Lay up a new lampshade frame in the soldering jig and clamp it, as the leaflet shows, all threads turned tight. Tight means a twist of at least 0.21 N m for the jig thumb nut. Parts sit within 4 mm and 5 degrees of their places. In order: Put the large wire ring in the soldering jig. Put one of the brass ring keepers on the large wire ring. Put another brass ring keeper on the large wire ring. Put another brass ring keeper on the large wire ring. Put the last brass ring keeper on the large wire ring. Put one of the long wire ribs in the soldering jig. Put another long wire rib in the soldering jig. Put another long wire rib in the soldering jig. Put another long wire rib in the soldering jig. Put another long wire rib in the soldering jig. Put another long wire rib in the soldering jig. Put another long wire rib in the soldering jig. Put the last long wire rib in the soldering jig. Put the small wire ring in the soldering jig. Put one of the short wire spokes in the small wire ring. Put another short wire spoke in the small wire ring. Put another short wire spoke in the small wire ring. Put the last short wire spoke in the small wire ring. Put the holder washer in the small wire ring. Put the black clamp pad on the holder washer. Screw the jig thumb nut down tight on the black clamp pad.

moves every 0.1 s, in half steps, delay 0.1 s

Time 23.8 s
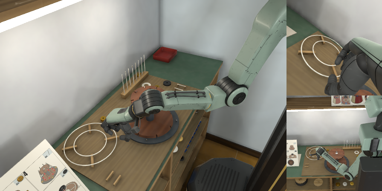C539 R462677392484599495411487543018t523531629i523582630m508553590r487549580e581635414

R477556481493500506500
R488544493
R498534499
R500520502
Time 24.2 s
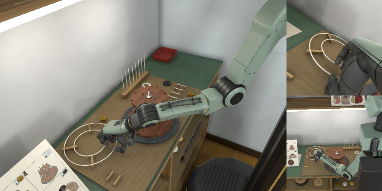C539 R459687389482598493411487543018t523531629i523582630m508553590r487549580e579634414

hold
hold
hold
R500508500t500503500i500497500
R498514499t500505500i501496500
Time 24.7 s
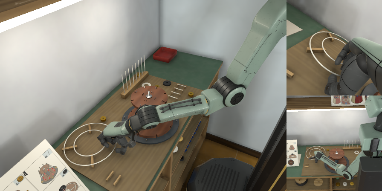C539 R459688389481598492411486543017t523531629i523582630m508553590r487549580e579634414

R498514500i501496500
R500510500i501496500
Ri500496501
Rt500501500i500496501
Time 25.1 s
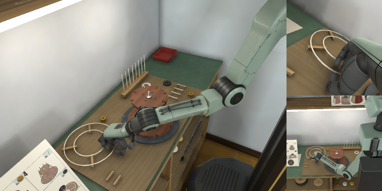C539 R459691389481598492411486543010t523535629i524577630m508553590r487549580e579634414

Rt500502500i500495500
Rt500503500i501495500
Rt500503500i501495500
Rt500503500i501495500
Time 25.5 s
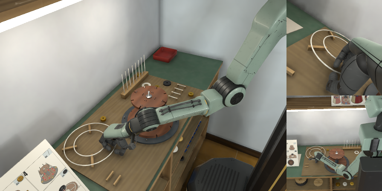C539 R459691389481598492411486543005t523538629i524571631m508553590r487549580e579634414

Rt499503500i500495500
Rt499503500i500495500
Rt500504500i500495500
Rt500504500
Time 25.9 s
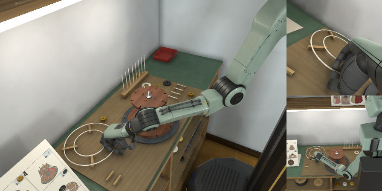C539 R459691389481598492411486543000t522541629i525565631m508552590r487549580e579634414

Rt500505500
Rt500505500
Rt500501499i500498499
R500498500500500502500t501502498i501496498m500500498r500500498
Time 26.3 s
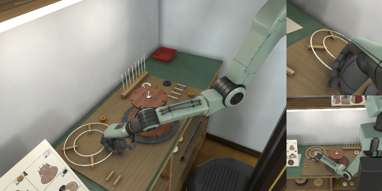C539 R459690389481598492411486543000t522546629i525564631m508552589r487549580e579634414

R499482502i501495497m500500496r500500496
R497460503500500502500t501503499
R493438504501500504500t500503499m500500496r500500496
R487426507503500505500t500504499i501495498m500500496r500500497
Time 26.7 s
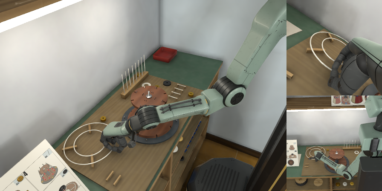C539 R458685389480598493411485543000t522545628i525562631m508553586r487549576e580634414

R480422509503500505500t500504498i501495497m500500496r500500497
R474424511503500503500t500505498i501494497m500500496r500500497
R468426514503500503500t501506497i501493496m500500496r500501497
R463428517501500506500
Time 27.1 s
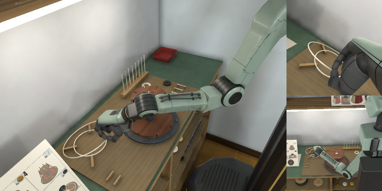C539 R453668392476597495412480543000t522546628i525561631m508553581r487549572e575633413

R460432520501500504500m500500497r500501497
R454434522503500503500
R449440525503500505500t501507497m500501498r500501498
R445446526503500505500
